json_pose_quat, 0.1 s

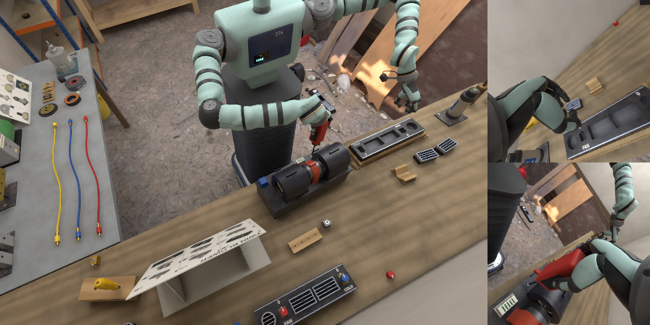R 425 23 278, 1 2 -100, -29 96 1, 36, tips 15 14 105, 16 62 105, 3 63 105. L 468 382 240, 0 0 -100, -99 -17 1, 9, tips 14 -24 91, 15 -55 91, 5 -37 62. Base. Camera 876 -418 992, -52 16 -84, 41 91 -8
{"right": {"position": [0.425, 0.023, 0.278], "rotation": [0.007, -0.147, 0.989, 0.008], "gripper": 0.036, "thumb": [0.015, 0.014, 0.105], "index": [0.016, 0.062, 0.105], "middle": [0.003, 0.063, 0.105]}, "left": {"position": [0.468, 0.382, 0.240], "rotation": [0.003, 0.765, -0.644, -0.001], "gripper": 0.009, "thumb": [0.014, -0.024, 0.091], "index": [0.015, -0.055, 0.091], "middle": [0.005, -0.037, 0.062]}, "base": [0.000, 0.000, 0.000]}

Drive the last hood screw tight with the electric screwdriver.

{"right": {"position": [0.425, 0.023, 0.279], "gripper": 0.021, "thumb": [0.013, 0.041, 0.097], "index": [0.017, 0.045, 0.100], "middle": [0.004, 0.052, 0.102]}, "left": {"rotation": [0.002, 0.765, -0.644, -0.001], "index": [0.014, -0.054, 0.091]}}
